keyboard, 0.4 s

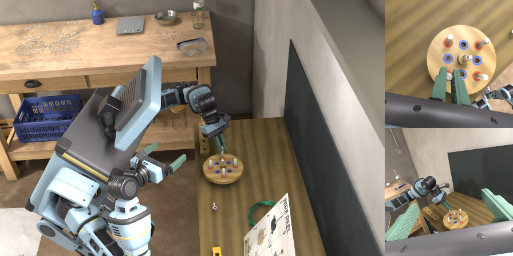R -141 986 1088, 61 7 79, 79 -4 -61, 110. L 44 1264 1406, 27 90 -34, -79 1 -61, 10. Camera 1375, -4 63 77, 100 6 0

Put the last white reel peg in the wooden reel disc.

L> f8 s1 x4
